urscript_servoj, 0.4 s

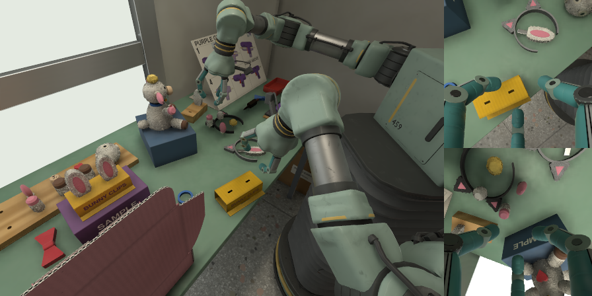R joints 98 38 -81 86 -135 118 129, 600 -238 162, 22 -1 -98, 52 85 10, 48, tips 0 -36 146, 26 15 146, -26 15 146. L joints 78 28 -60 115 -132 109 -92, 468 16 138, 16 -43 -89, -78 -61 15, 55, tips 0 38 147, 29 -17 146, -29 -17 146. Torso joints 257. Base. Camera 574 430 516, -1 -75 -66, -100 0 2
servoj([1.7018, 0.6594, -1.4163, 1.4923, -2.3553, 2.0590, 2.2577]) # right
rq_move(169) # right
set_thumb([0.000, -0.036, 0.146]) # right
set_index([0.026, 0.015, 0.146]) # right
set_middle([-0.026, 0.015, 0.146]) # right
servoj([1.3641, 0.4824, -1.0521, 2.0092, -2.3043, 1.9052, -1.6025]) # left
rq_move(157) # left
set_thumb([0.000, 0.038, 0.147]) # left
set_index([0.029, -0.017, 0.146]) # left
set_middle([-0.029, -0.017, 0.146]) # left
set_torso([0.257])
set_base([0.000, 0.000, 0.0000])

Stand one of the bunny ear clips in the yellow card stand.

servoj([1.7183, 0.6743, -1.4389, 1.3578, -2.3790, 2.0506, 2.2354]) # right
rq_move(179) # right
set_thumb([0.000, -0.032, 0.147]) # right
set_index([0.026, 0.015, 0.147]) # right
set_middle([-0.026, 0.015, 0.147]) # right
servoj([1.5095, 0.3370, -1.2161, 1.8968, -2.2581, 1.9283, -1.8716]) # left
rq_move(154) # left
set_thumb([0.000, 0.036, 0.147]) # left
set_index([0.031, -0.018, 0.147]) # left
set_middle([-0.031, -0.018, 0.147]) # left
set_base([0.000, 0.000, -0.0007])
